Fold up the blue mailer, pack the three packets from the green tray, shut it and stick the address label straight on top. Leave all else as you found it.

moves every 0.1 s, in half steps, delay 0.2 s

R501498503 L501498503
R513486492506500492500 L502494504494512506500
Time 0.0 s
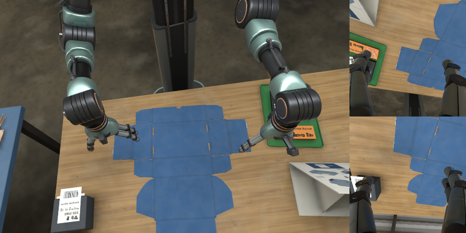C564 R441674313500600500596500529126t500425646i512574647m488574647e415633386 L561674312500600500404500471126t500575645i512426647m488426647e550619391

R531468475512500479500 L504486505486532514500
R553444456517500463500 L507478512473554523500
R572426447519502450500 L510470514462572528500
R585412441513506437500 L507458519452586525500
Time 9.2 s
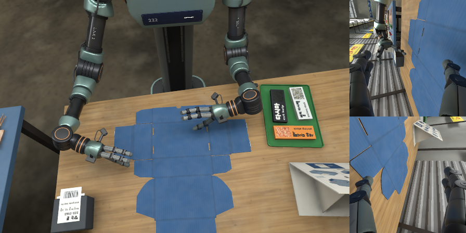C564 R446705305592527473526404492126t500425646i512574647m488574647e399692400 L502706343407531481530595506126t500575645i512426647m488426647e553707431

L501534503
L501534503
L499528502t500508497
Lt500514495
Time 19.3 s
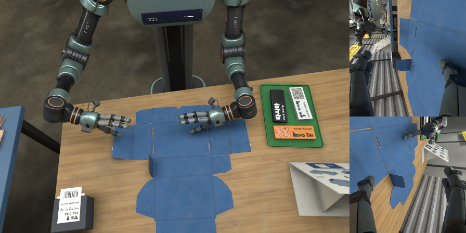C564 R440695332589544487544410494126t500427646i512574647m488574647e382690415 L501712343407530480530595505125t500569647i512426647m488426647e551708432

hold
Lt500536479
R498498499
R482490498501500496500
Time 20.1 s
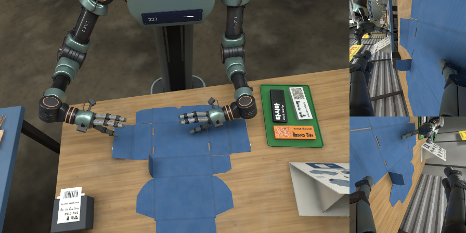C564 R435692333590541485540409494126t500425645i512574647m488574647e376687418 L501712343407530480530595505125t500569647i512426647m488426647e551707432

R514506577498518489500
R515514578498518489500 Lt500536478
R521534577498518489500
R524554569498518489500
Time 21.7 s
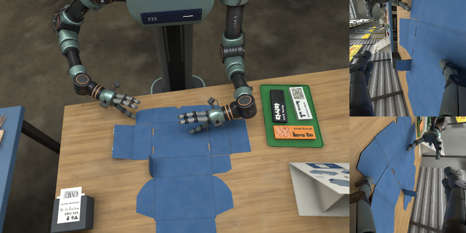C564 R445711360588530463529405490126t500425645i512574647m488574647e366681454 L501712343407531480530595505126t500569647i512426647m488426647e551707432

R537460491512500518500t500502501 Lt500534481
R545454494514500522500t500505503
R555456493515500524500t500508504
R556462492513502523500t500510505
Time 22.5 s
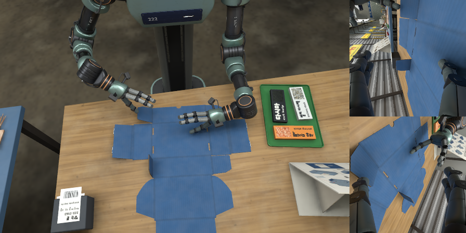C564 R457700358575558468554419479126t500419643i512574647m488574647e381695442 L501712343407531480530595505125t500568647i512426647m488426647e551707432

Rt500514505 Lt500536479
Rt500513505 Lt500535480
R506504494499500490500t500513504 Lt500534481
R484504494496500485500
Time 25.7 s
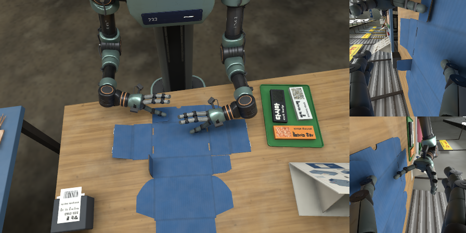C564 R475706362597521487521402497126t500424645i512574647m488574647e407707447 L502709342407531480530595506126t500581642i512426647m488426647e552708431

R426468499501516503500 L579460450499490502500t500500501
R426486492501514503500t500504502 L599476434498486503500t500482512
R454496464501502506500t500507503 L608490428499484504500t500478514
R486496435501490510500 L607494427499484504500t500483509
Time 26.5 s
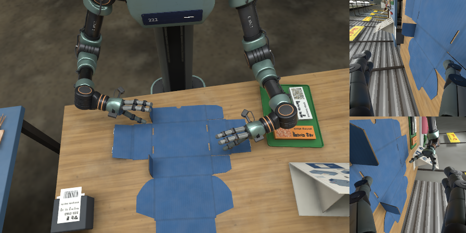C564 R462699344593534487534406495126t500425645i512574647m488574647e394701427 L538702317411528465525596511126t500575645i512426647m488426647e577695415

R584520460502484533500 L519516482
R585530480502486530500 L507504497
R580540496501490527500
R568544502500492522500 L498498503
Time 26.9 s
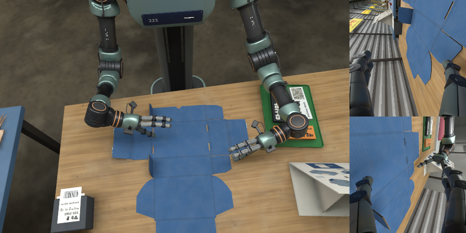C564 R478704334585553499553415499126t500425646i512574647m488574647e424703409 L544706311412527462525596511126t500575645i512426647m488426647e577692411

R541546503498494513500
R515544503
R501542503
R498540503
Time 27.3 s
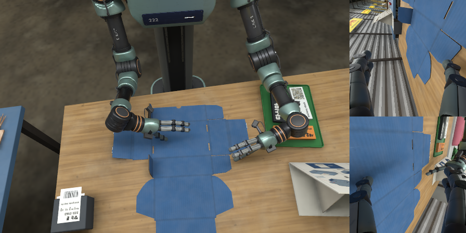C564 R488713335579562502561421502126t500426646i512574647m488574647e437702409 L544706311412527462525596512126t500575645i512426647m488426647e577692411

R502538501t500495498
Rt500490496 L502504497500500500500
R511530502504500493500t500486495
Rt500482494
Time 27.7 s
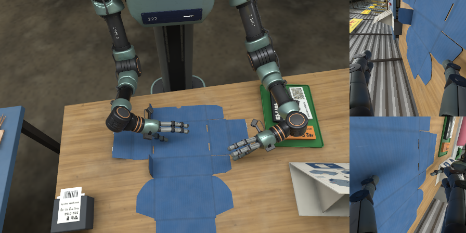C564 R486715335576565501565424503120t500437649i512574647m488574647e437702409 L543705311412528462525596511126t500575645i512426647m488426647e577692411

Rt500480493
Rt500479492
R508530503t500477490 L501502496
Rt500477489 L500502493
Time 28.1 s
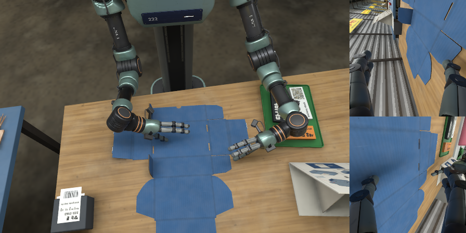C564 R487714335576565502565424503122t500434649i512574647m488574647e438702408 L544705312412527462525596511126t500575645i512426647m488426647e577692411

Rt500475488
Rt500475488 L501502496
Rt500474487
Rt500473487
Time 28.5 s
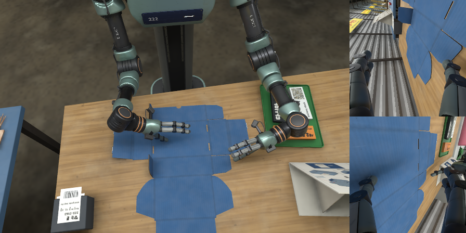C564 R488714335576565502565424503125t500432648i512574647m488574647e438702408 L544706311412527462525596511126t500575645i512426647m488426647e577692410

Rt500472486 L499510497
Rt500472485 L498532496
Rt500471484 L492540494
Rt500471483 L486526493
Rt500470483 L482508495
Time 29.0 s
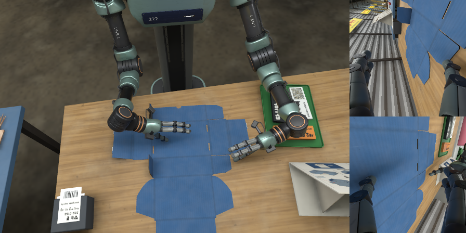C564 R488714335576565501565424503126t500430647i512574647m488574647e438702408 L544710311412527462525596511126t500575645i512426647m488426647e576692410

L482504495
Rt500470483 L486504496
L488504497t500501500
L486498496503500499500
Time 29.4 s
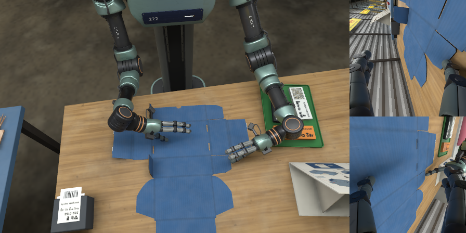C564 R489714335576565501565424503126t500428647i512574647m488574647e438701408 L542711311412528461526596511126t500575646i512426647m488426647e574693410

L483488493506500492500
L475472491510500485500
L465458488512500479500
L454456486513500473500t500497501
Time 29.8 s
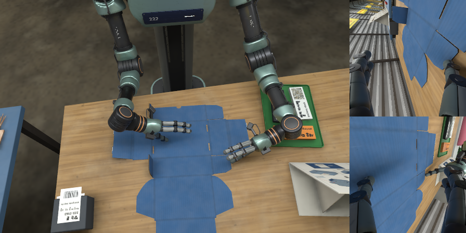C564 R489713335576565501565424503126t500428647i512574647m488574647e438702408 L540710310414533462531594513126t500577645i512426647m488426647e573693409

L442456486514500471500t500495502
Rt500471482 L447464486514500476500t500493503
L463482490508500488500t500492503
Lt500492503
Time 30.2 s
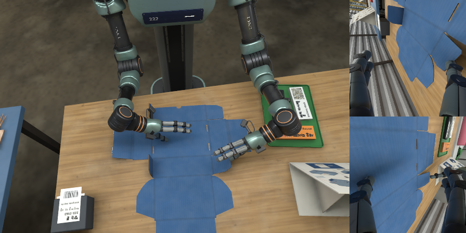C564 R489713335576565501565424503126t500428646i512574647m488574647e438702408 L532701308422553466549585520126t500580643i512426647m488426647e566691402

Rt500470483 L493504496t500491503
Lt500491503
Rt500471484 Lt500492503
L493504493t500493503
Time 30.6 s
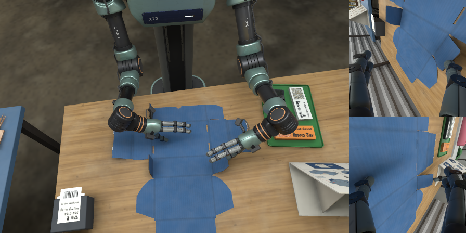C564 R489714335576564501564424503126t500428645i512574647m488574647e438702408 L530700308425557467553582522126t500577644i512426647m488426647e564691401

L512506496496500509500
Rt500472483 L539508499493500517500
L562534505490500529500t500498501
Rt500471483 L569560508483500539500t500504499
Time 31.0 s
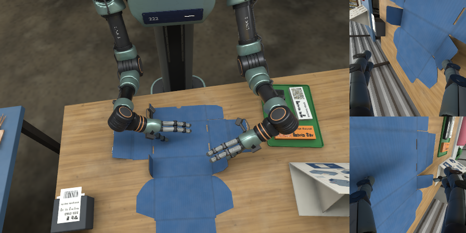C564 R488713335577564501564423503126t500428647i512574647m488574647e438702408 L532700308423555467550584521126t500571647i512426647m488426647e568691403

L549566509486500536500t500505498
Rt500471485 L519544503488498526500
Rt500472485 L485520497493500514500
Rt500473485 L466508497
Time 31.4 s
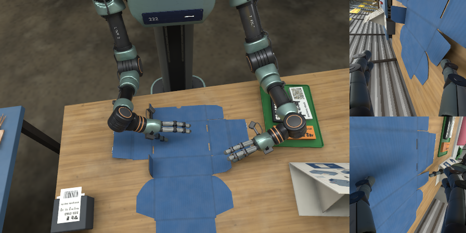C564 R488714335576565501564424503126t500428646i512574647m488574647e438702408 L543709310413532463529595513126t500574646i512426647m488426647e575692409

L465494496501500503500
Rt500472484 L473484497
Rt500471484 L472466496499500502500
L465452496498500503500
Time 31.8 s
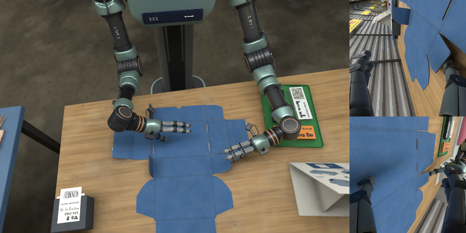C564 R488714335576564501564424503126t500429647i512574647m488574647e438702408 L538710310411526462524596511126t500575645i512426647m488426647e573694409

L448452494498500506500
L435460493
L425480493499500504500
L425502493499500504500
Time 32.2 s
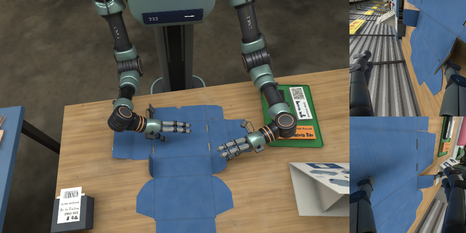C564 R488714335576565501565424503126t500429647i512574647m488574647e438702408 L530701310411524461522597509126t500576645i512426647m488426647e568695409

L430524494499500504500
L435540493t500498501
L451552494
Rt500471483 L467554495
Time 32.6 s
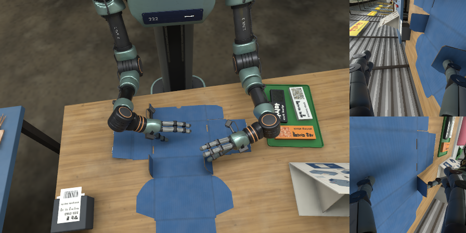C564 R488714335576564501564424503126t500428647i512574647m488574647e438702408 L515702309410521461519598509126t500576645i512426647m488426647e558698410

L483544496500500500500
L493528496
L495522497t500505498
L496516495t500509497
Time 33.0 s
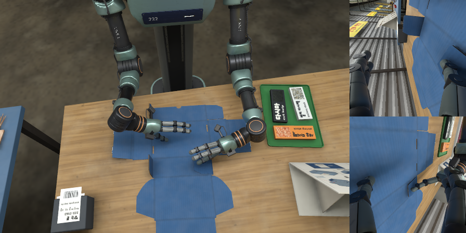C564 R489713335577564501564423503126t500428646i512574647m488574647e438701408 L510709309410521461519598508125t500569648i512426647m488426647e554699410

L501490496t500512496
L512462496t500514495
L537444498t500513495
L560444500
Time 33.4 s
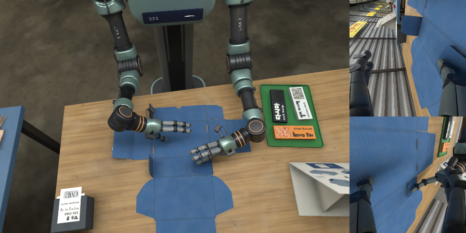C564 R488714335577564501564423503126t500428646i512574647m488574647e438702408 L510708309410521461520598508126t500572647i512426647m488426647e555699410

L575464500501500498500t500503499
L580484498502500497500t500496501
Rt500471483 L573498513502502497500t500494502
L560502528502502497500t500495502
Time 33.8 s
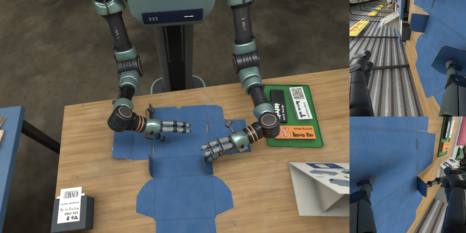C564 R488714335577564501564423503126t500428646i512574647m488574647e438702408 L523699309411522461520598509126t500581643i512426647m488426647e566696410

L563502547501502496500
L572502558502504494500
Rt500470482 L580506563502506497500
L579512562502508497500
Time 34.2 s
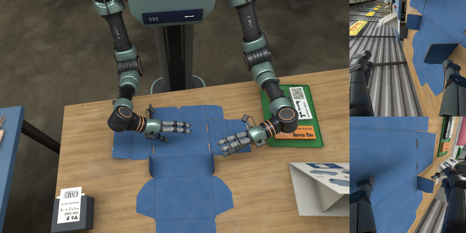C564 R488714335577564501564423503126t500428646i512574647m488574647e438702408 L537699317411525462523597509126t500575645i512426647m488426647e579695418

L576522558501510498500
L573530556501512498500
L568534550502512501500
L561534546502512501500
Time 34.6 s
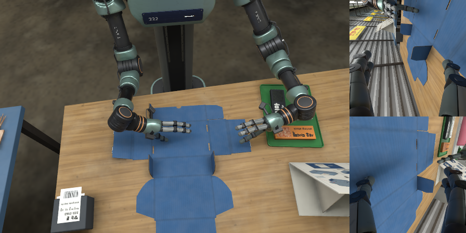C564 R489713335577564501564423503126t500428646i512574647m488574647e438702408 L554702331409527468526596509126t500575646i512426647m488426647e592691427

Rt500471483 L540538534500508500500
L513540513
L492530502501502498500
L482514495
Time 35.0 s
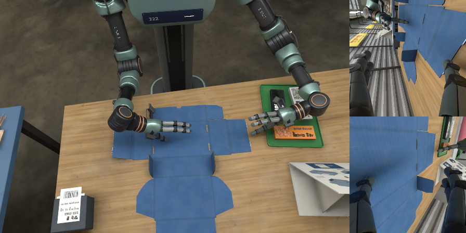C564 R489713335577564501564423503126t500428646i512574647m488574647e438702408 L565709340407527474526596507126t500575646i512426647m488426647e596689431

L480504494
L482504495
Lt500502499
L493504496
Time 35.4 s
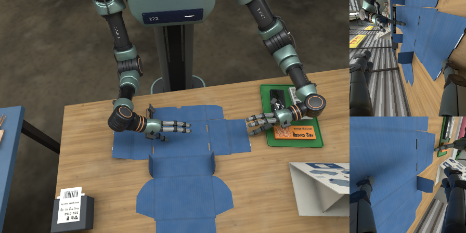C564 R489713335577564501564423503126t500428646i512574647m488574647e438702408 L562711340407528474527596507126t500574646i512426647m488426647e594690431

L489490495503500499500t500502499
L484472494503500495500t500503499
L480458494503500492500
L474452492504500491500
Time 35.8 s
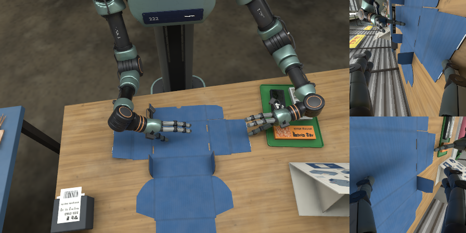C564 R489713335576564501564424503126t500428646i512574647m488574647e438702408 L561710340408529474528596508126t500577645i512426647m488426647e595690431

L462452492505500489500t500497501
L451454491503500488500t500495502
L442460490505500489500t500493503
L437468489504500491500t500490504
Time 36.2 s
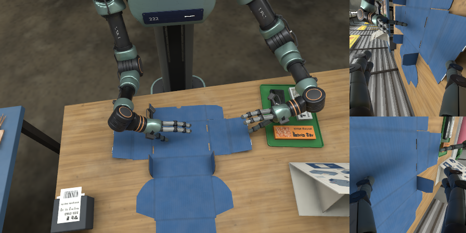C564 R489713335576564501564424503126t500427646i512574647m488574647e438702408 L556700339411538475537592510126t500582642i512426647m488426647e596688431

L452480492t500489504
L471496493502500501500t500488505
hold
Lt500495502
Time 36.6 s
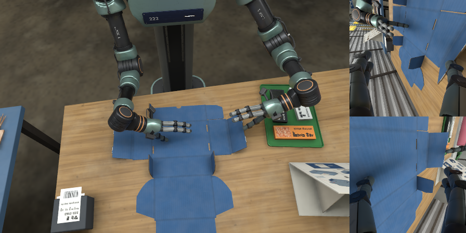C564 R489713335577564501564423503126t500428646i512574647m488574647e438702408 L547694339414546476545589511126t500575645i512426647m488426647e593690428

Lt500498501
Rt500471482 Lt500503499
L509496497499500504500t500505498
L532484499498500506500t500505498
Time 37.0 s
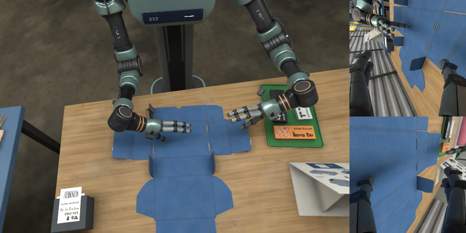C564 R489713335577564501564423503126t500428646i512574647m488574647e438702408 L546695338414545476543589512126t500569647i512426647m488426647e593691428

L534484513499496509500
Rt500471484 L510494536496490509500
Rt500472485 L486504558496486509500
Rt500473486 L475506570496484509500
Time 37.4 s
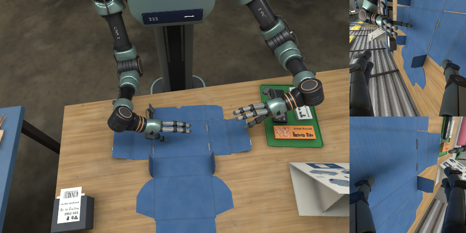C564 R489714335577564501564423503126t500428645i512574647m488574647e438702408 L552692340412540474538592511126t500574646i512426647m488426647e600686435

Rt500474486 L474508572498482511500
Rt500474487 L472526570498482511500
L470546567498482511500
L472566553497484508500
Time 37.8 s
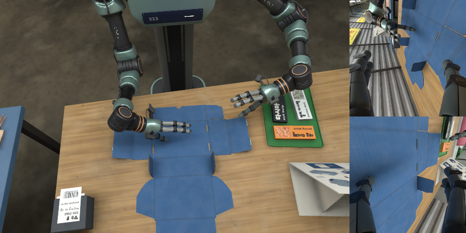C564 R488714335577564501564423503126t500429646i512574647m488574647e438702408 L547693355414534462531594513126t500575645i512426647m488426647e615669456

L475574534498488506500
L480568516498494503500
Rt500473485 L483554503
L483530496
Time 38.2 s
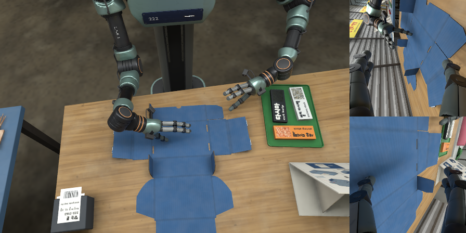C564 R488714335576565501564424503126t500429647i512574647m488574647e438702408 L542706366416528453524596514126t500575645i512426647m488426647e610673467

Rt500472484 L480514494
L480504494
Rt500472484 L483502493
L489502495502500501500t500502499
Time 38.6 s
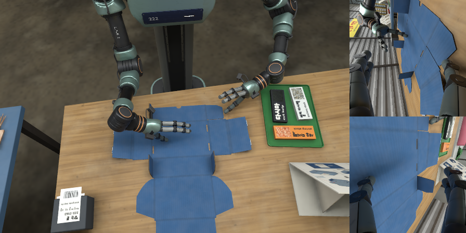C564 R488714335576565501564424503126t500429647i512574647m488574647e438702408 L539711366416527453524596513126t500573646i512426647m488426647e603681469

L489502495t500502499
L486492493504500498500
L479480491508500491500t500502500
Rt500473485 L470466487514500483500
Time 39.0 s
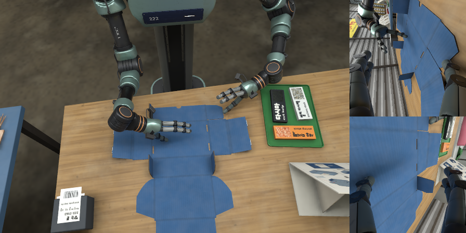C564 R489714335576565501565424503126t500428646i512574647m488574647e438702408 L538711366417529453526596513126t500575645i512426647m488426647e603681469

L463458487517500478500
L452454485518500476500t500497502
L445460485517500475500t500495502
L457472486515498481500t500494503
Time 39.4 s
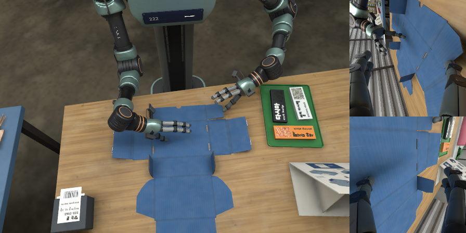C564 R489714335576565501565424503126t500428646i512574647m488574647e438702408 L533705364422545456540589520126t500579644i512426647m488426647e602684462

L475488491t500493503
Rt500473485 Lt500493503
Lt500493502
hold
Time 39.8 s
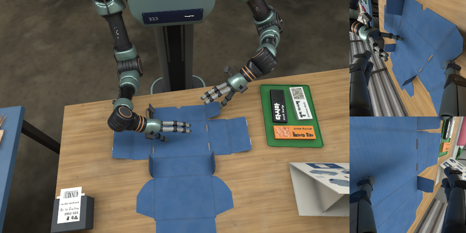C564 R488714335577564501564423503126t500429647i512574647m488574647e438702408 L527700362429557459550582527126t500578645i512426647m488426647e592694456

Rt500473484 L494502494
Rt500472484 L512502496497500508500
L535504502493500514500
Rt500471483 L550520504490500522500
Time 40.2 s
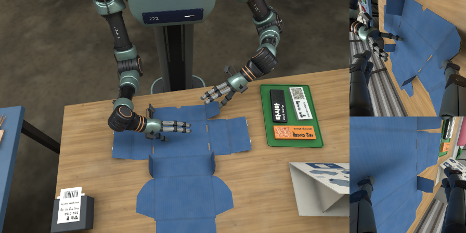C564 R488714335576565501564424503126t500429647i512574647m488574647e438702408 L527700363428556460549583527126t500574646i512426647m488426647e595692457

L553540507487500527500t500501500
Rt500470482 L553558504484498530500t500503499
L535552502485498526500t500503499
L507536500488500521500
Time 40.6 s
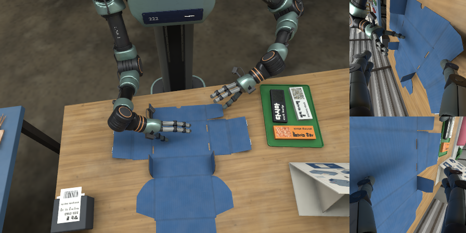C564 R489713335576564501564424503126t500428647i512574647m488574647e438702408 L537705365420541456536591520126t500572646i512426647m488426647e610674465

L482518498492500512500
Rt500470482 L467506495t500501500
L467494495500504500500
L472482496501510503500
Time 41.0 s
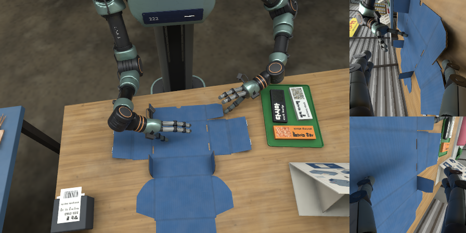C564 R489713335576564501564424503126t500428647i512574647m488574647e438702408 L538711365416527452524596513126t500575646i512426647m488426647e602683469

Rt500470481 L470466494499514504500
L463452494499514504500
L450452493499514504500
L437462494498514503500t500499500
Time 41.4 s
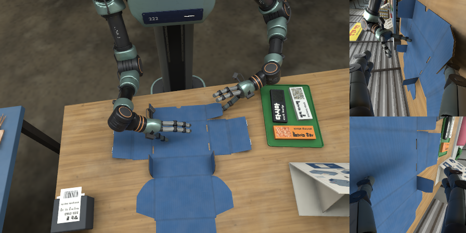C564 R489713335577564501564423503126t500427646i512574647m488574647e438702408 L532706365413525458523597511126t500576645i512426647m488426647e599686466

Rt500471483 L425480493498514503500t500498500
Rt500472484 L423500492499514504500
L429522491501514503500t500498501
Rt500473485 L438540492502514501500t500498501
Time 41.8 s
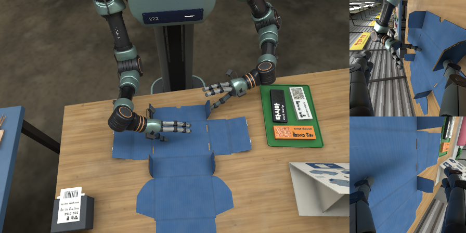C564 R489714335577564501564423503126t500427645i512574647m488574647e438702408 L519699365408522466521598507126t500576645i512426647m488426647e582700461

Rt500473486 L451550494502514501500
Rt500474486 L467552492502510501500
Rt500474486 L483542493500506500500
L492530494
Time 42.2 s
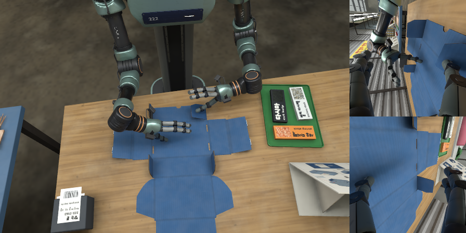C564 R488713335577564501564423503126t500429647i512574647m488574647e438702408 L507707365405521475520598505126t500574646i512426647m488426647e563707457

L498520496501502498500t500505498
Rt500473484 Lt500510497
Rt500473484 Lt500514496
Lt500516495
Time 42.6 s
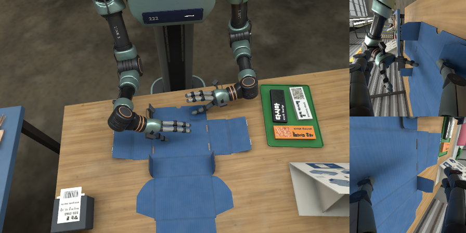C564 R488713335576565501564424503126t500428647i512574647m488574647e438701408 L506711365405521478520598504121t500564649i512426647m488426647e561708456

Lt500518493
Lt500520492
Lt500515493i500503500m500503500
Rt500474486 L505492496502496501500t500501496i500511500m500511500
L517466497502492501500t500498496i500512500m500512500
